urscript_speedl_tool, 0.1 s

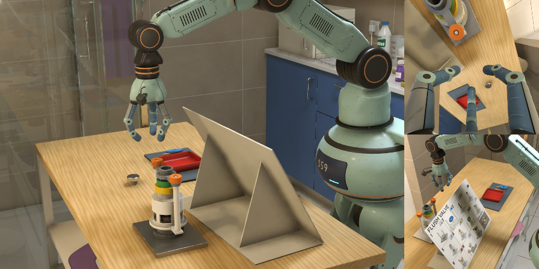R -143 472 1496, 0 100 1, -81 -1 58, 50, tips 0 -33 146, 29 16 147, -29 16 147. Base. Camera 695, -1 30 95, 100 2 0

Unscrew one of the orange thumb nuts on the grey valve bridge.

speedl(in_tool([0.103, -0.267, -0.009, 0.02, 0.07, 1.88]), a=5)
rq_move(164)
set_thumb([0.000, 0.000, 0.000])
set_index([0.000, 0.000, 0.000])
set_middle([0.000, 0.000, 0.000])
set_base([0.000, 0.000, 0.00])
